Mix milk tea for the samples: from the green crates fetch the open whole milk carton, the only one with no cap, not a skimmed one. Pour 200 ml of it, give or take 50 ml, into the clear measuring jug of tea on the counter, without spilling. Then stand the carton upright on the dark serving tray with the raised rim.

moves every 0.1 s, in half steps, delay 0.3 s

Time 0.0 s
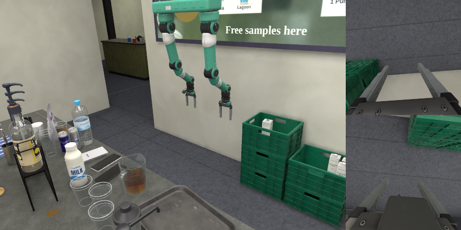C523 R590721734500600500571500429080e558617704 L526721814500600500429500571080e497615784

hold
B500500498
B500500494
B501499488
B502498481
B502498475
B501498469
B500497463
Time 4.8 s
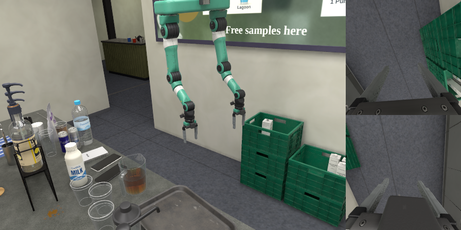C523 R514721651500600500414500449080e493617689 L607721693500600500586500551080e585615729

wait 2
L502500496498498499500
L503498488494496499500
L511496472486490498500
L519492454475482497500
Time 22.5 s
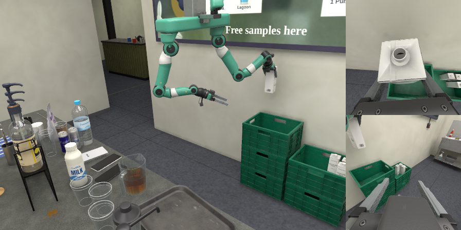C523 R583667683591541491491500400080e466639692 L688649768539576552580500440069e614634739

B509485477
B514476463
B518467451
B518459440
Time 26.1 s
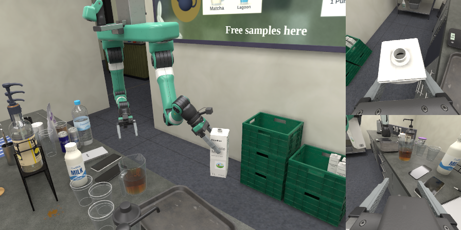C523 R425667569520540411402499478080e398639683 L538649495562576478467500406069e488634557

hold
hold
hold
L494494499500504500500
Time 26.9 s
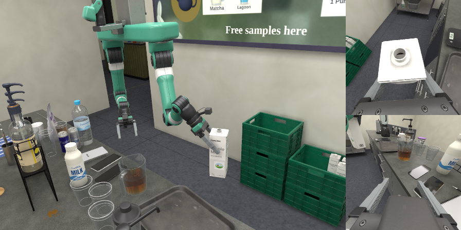C523 R426667569520540411402500478080e398639683 L539649496562576478466500406069e488635557

L417494489499542497500
L407492486501548498500
L399492485500550500500
L397492484500552500500
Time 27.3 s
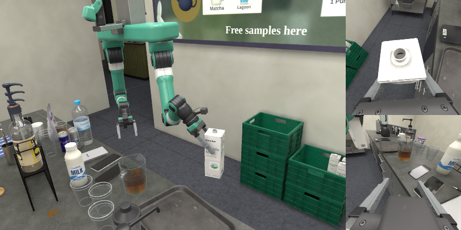C523 R426667569520540411402500478080e398639683 L532648495559575471455500411069e485637561

L397492486500552500500
L398492487502552496500
L402492488505552494500
L407492491508550488500
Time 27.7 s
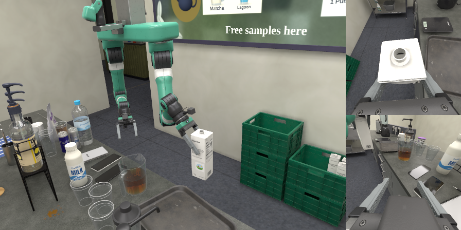C523 R426667569520540411402500478080e398639683 L517648493549575457434500425069e482639566

L416492492509550484500
L424490494509548480500
L428490494511546476500
L433488492510544474500
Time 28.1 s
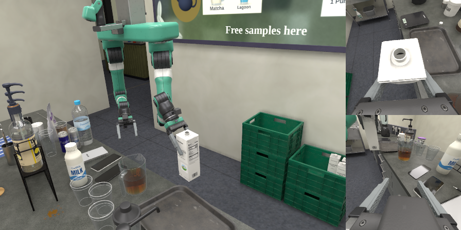C523 R426667569520540411402500478080e398639683 L502647491539575447416505445069e479640569

L436488491509544471500
L440486488507542470500
L442486487505542469500
L446486484506540468500
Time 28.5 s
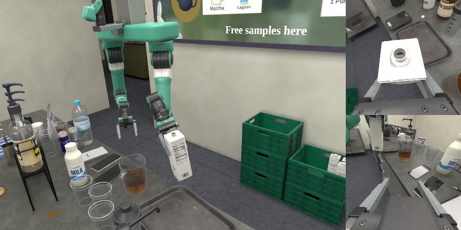C523 R426667569520540411402500478080e398639683 L491647491535574443407518468069e476640570

L447484482504540467500
L447482480502540466500
L446480478499540464500
L445478475497538463500
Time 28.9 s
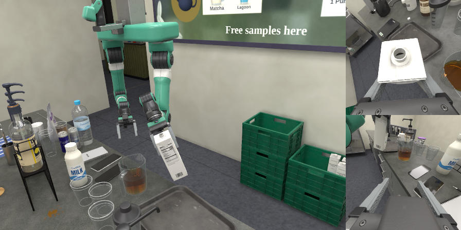C523 R426667569520540411402500478080e398639683 L482645489533571438407534489069e473640570

L446478473495538463500
L447478471494536464500
L449476472492536465500
L453478474493532468500
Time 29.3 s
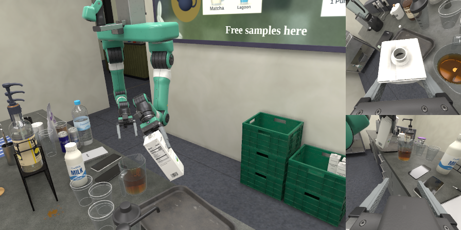C523 R426667569520540411402500478080e398639683 L474643485532565431414551508069e471640571

L460480477493526473500
L469484481495520478500
L478486486494514484500
hold
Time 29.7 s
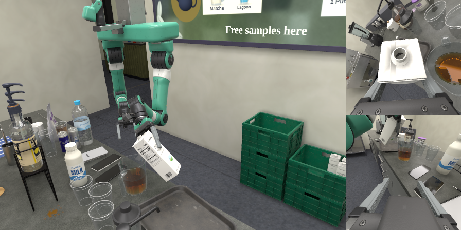C523 R426667569520540411402500478080e398639683 L467640481529557423427565520069e469640572

hold
hold
hold
L505504498496500489500
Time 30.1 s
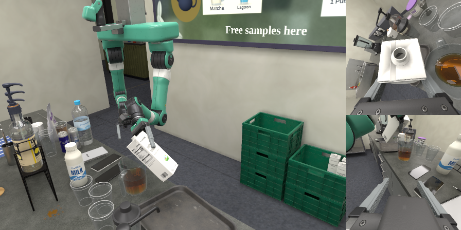C523 R426667569520540411402500478080e398639683 L463639479528553420434571524069e468640572

L510512498493500481500
L517516497489500471500
L522514499486500463500
L525508498483500459500
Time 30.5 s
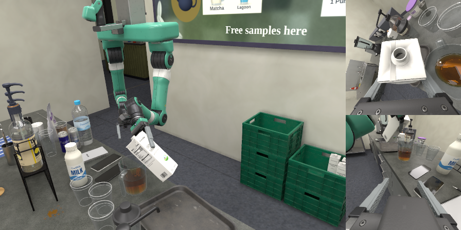C523 R426667569520540411402500478080e398639683 L463639479528552420435572524069e469640573

L523504497484500458500
L521500497484500458500
L519496498485500456500
L514492498484500458500
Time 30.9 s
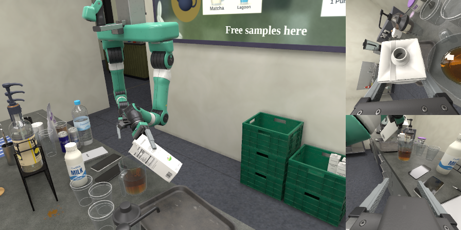C523 R426667569520541411402500478080e398639683 L466642479537541416449584518069e471642578

L512488497484500458500
L508488497486500463500
L506490496488500468500
L503492497491500476500
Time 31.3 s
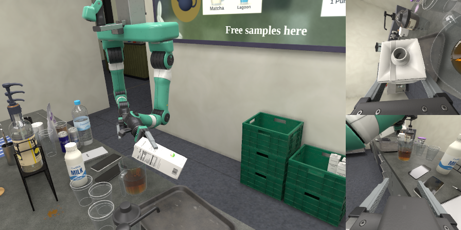C523 R426667569520541411402500478080e398639683 L469642478544525414469594512069e472643581

hold
L501494498496500489500
hold
L501496498496500494500
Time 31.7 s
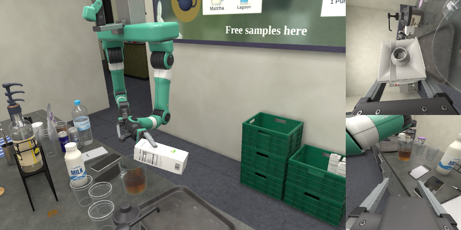C523 R426667569520540411402500478080e398639683 L470641478547513413483598506069e473643582

hold
hold
L502494501
hold
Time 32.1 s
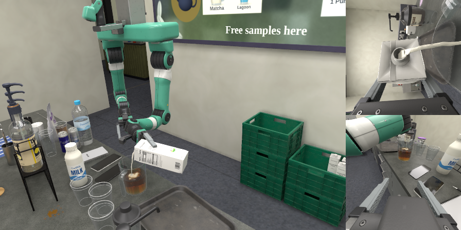C523 R426667569520540411402500478080e398639683 L470641478547511413486599505069e473643582

hold
hold
hold
hold
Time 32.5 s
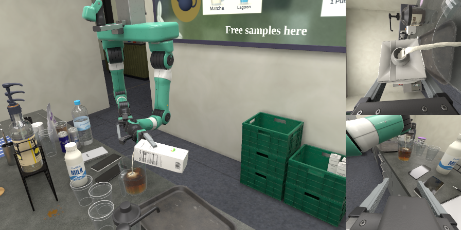C523 R426667569520540411402500478080e398639683 L470641478547511413486599505069e473643582

hold
L501494498498500495500
L501492498497500492500
L502492496496500489500
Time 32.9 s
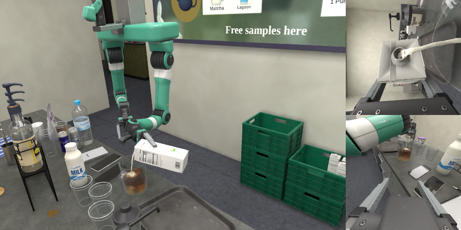C523 R426667569520540411402500478080e398639683 L470641478547511413486599505069e473643582

L501492498496500489500
L501492498494500489500
L501492498496500489500
hold
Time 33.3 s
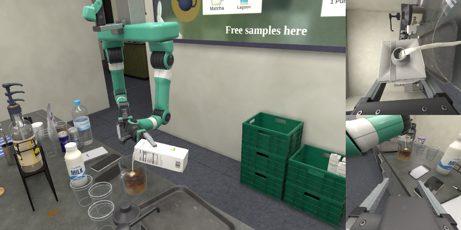C523 R426667569520540411402500478080e398639683 L470641478548509413489599504069e473643582

hold
L501494498497500497500
hold
hold
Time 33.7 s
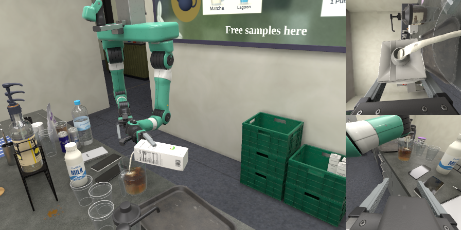C523 R426667569520540411402500478080e398639683 L471640478548506412493600503069e473643582

hold
hold
hold
L500496500
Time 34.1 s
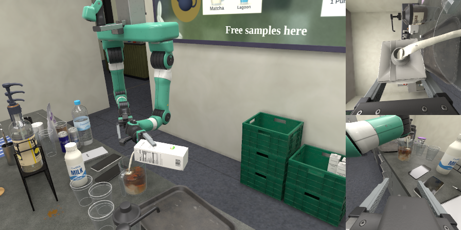C523 R426667569520540411402500478080e398639683 L471640478548506412493600503069e473643582

L500494500
hold
hold
hold
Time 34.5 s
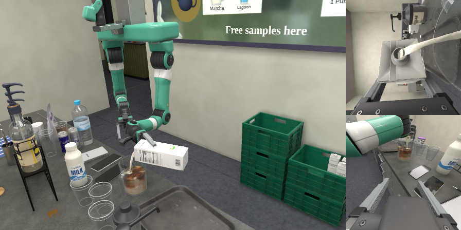C523 R426667569520540411402500478080e398639683 L471640478548506412493600503069e473643582

hold
hold
L500496500497500497500
L500496500496500494500
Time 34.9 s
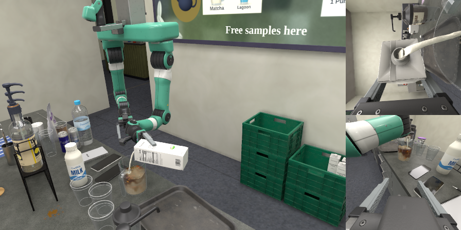C523 R426667569520540411402500478080e398639683 L471640478548506412493600503069e473643582

L500496500495500491500
L501494498
hold
L501494498498500495500
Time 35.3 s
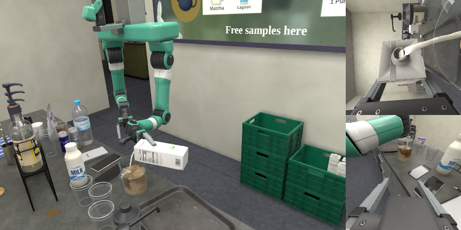C523 R426667569520540411402500478080e398639683 L470640478548505412494600502069e473643583

hold
hold
hold
hold
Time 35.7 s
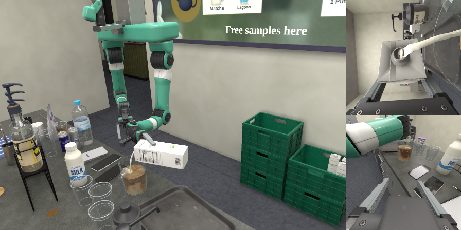C523 R426667569520540411402500478080e398639683 L471639478548503412497600501069e473643583

hold
hold
L500494500497502497500
L501494498496502494500
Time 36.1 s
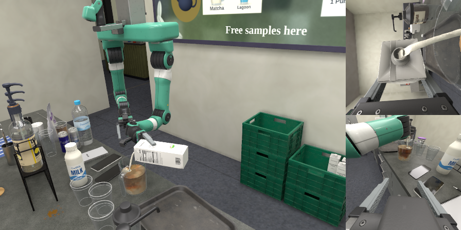C523 R426667569520540411402500478080e398639683 L471639478548502412497600501069e473643583

hold
L501498498500500500500
L500504500504498511500
L497508501509498524500
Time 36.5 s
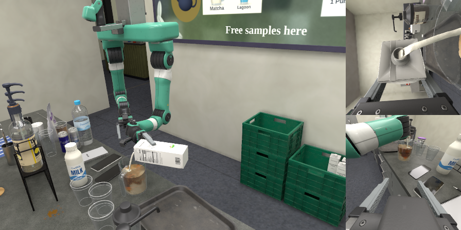C523 R426667569520540411402500478080e398639683 L471639478547501412498600500069e473643583

L497510501511500534500
L493510501514500542500
L493510501515500544500
L488506503515500544500
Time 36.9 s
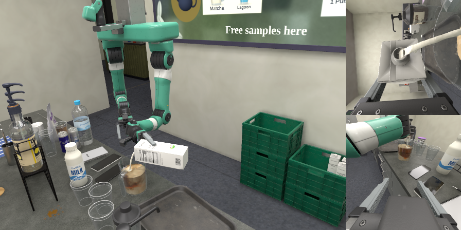C523 R426667569520540411402500478080e398639683 L470640478548507412491600503069e473643582

L488504503515500544500
L491502500513496543500
L495502496513492543500
L505506489511486543500
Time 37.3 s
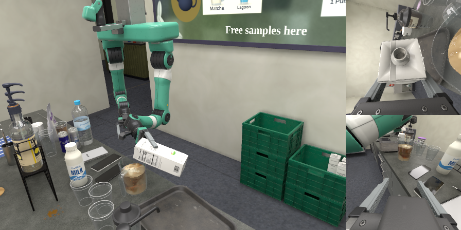C523 R426667569520540411402500478080e398639683 L469642478544527414467594512069e472642581

L512510483510480540500
L518512480509476539500
L520510476507472538500
L521508474505472537500
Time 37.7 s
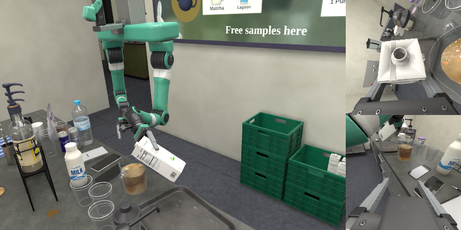C523 R426667569520540411402500478080e398639683 L469643478538544419444581518069e470641575

L520508472505470537500
L519508467503470537500
L518508464500470538500
L517506462499470537500
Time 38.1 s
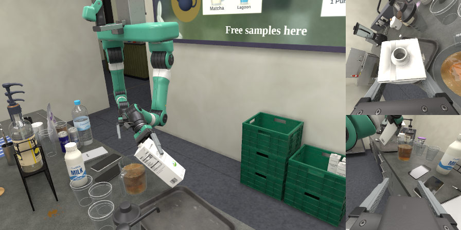C523 R426667569520540411402500478080e398639683 L472646474538556427426566512069e469638567

L517504462499468537500
L517502457497468536500
L516500455494468537500
L519500449492466536500
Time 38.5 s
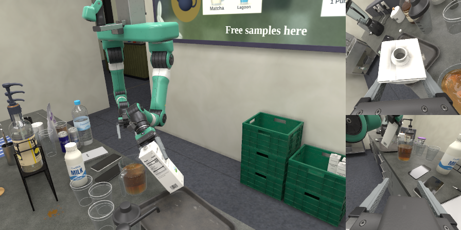C523 R426667569520540411402500478080e398639683 L474648469536565434412548500069e468635559

L520500447492466536500
L524498443491464533500
L526496439490464533500
L530496434489462530500
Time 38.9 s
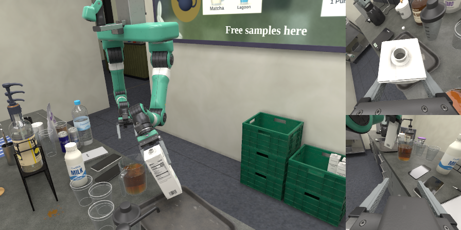C523 R426667569520540411402500478080e398639683 L477649462533571438406529483069e469630551

L532494431488462527500
L535496433488462521500
L537496438491464516500
L537504447494468508500
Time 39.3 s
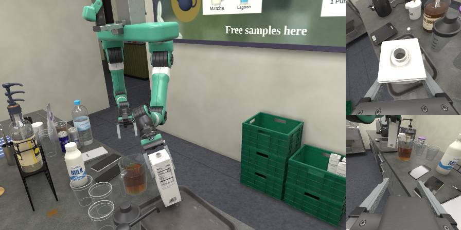C523 R426667569520540411402500478080e398639683 L481649453532574441407511464069e471624543

L536510455496472505500
L527520466497480501500
L517528477499486502500
L508532486
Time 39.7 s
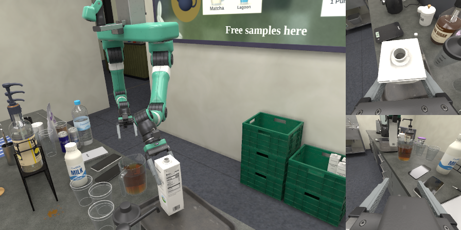C523 R426667569520540411402500478080e398639683 L487650443537575444415502447069e472616535

L503532493
L502526496
L501516498
L500508500
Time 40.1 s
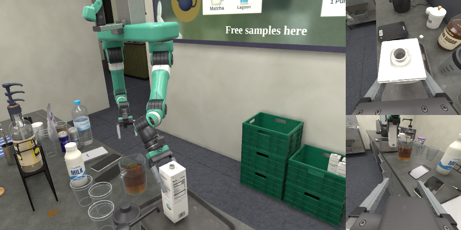C523 R426667569520540411402500478080e398639683 L489654440540575447420501440069e472613532

hold
hold
hold
L501506498501500503511
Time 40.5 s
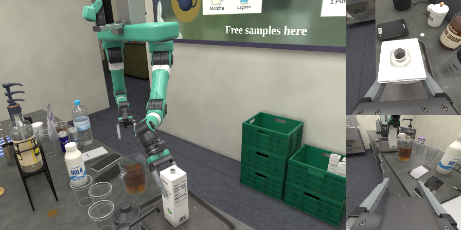C523 R426667569520540411402500478080e398639683 L490657439540575447420500440069e472613532

hold
hold
L500504500
L498496504
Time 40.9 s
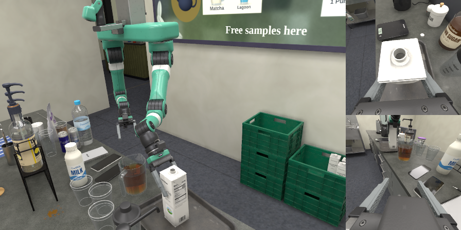C523 R426667569520540411402500478080e398639683 L490657439540575447420500440070e472613532

L494490508
L488480517
L482470525
L475456535
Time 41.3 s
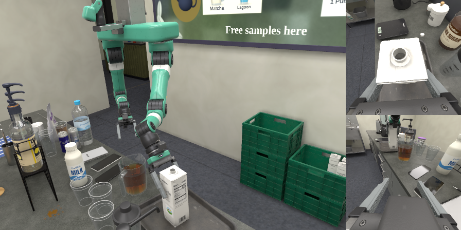C523 R426667569520540411402500478080e398639683 L490658439539575447420500440080e472613532

L468442541
L463434547
L462430549
L462430551
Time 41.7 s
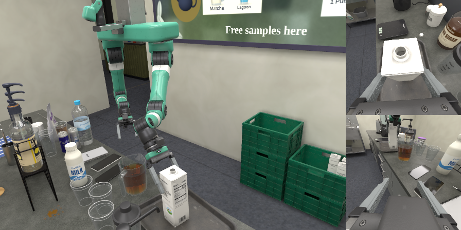C523 R426667569520540411402500478080e398639683 L487653443539575447420500440080e471616535

L464432550
L470444541
L478460529
L487476518
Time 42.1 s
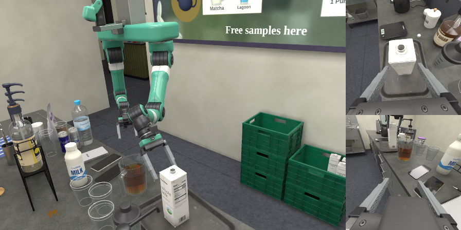C523 R426667569520540411402500478080e398639683 L481642450539575447420499440080e467619538

hold
hold
hold
hold
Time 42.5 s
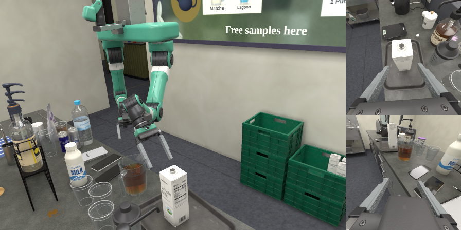C523 R426667569520540411402500478080e398639683 L478636455539575447420500440080e466619538

hold
hold
hold
hold
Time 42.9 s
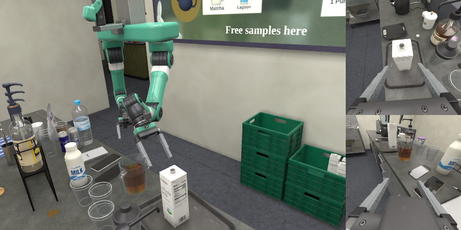C523 R426667569520540411402500478080e398639683 L478636455539575447420500440080e465619538

hold
hold
hold
hold
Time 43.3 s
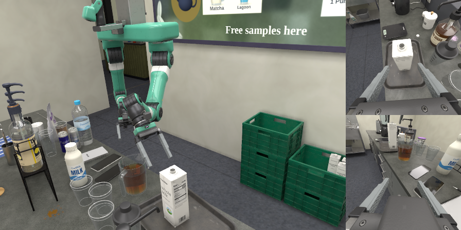C523 R426667569520540411402500478080e398639683 L478636455539575447420500440080e465619538

hold
hold
hold
hold
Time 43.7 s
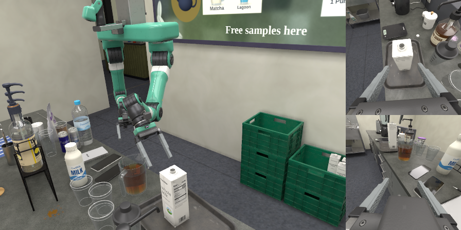C523 R426667569520540411402500478080e398639683 L478636455539575447420500440080e466619538

hold
hold
hold
hold
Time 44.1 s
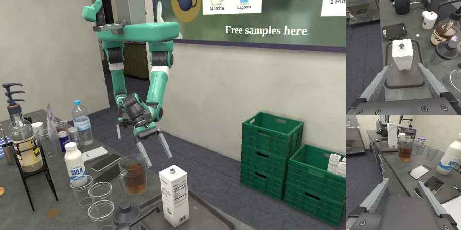C523 R426667569520540411402500478080e398639683 L478636455539575447420500440080e465619538

done
